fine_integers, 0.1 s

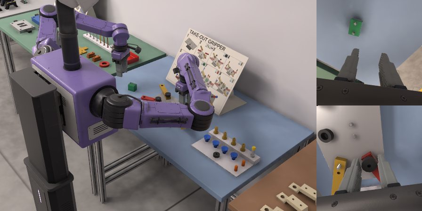R 511 -144 948, 0 0 -100, 100 1 0, 34. L 444 242 971, 1 0 -100, -91 -42 0, 40. Base. Camera -562 -1171 1938, 55 62 -56, 75 -66 1
51118,-14442,94752,22118,22281,17,3381,44409,24226,97068,-26421,16964,-85,4028,0,0,0

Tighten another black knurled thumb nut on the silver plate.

51114,-14437,94755,24325,19847,11,0,44415,24220,97083,-26419,16965,-79,4028,16,4,-1
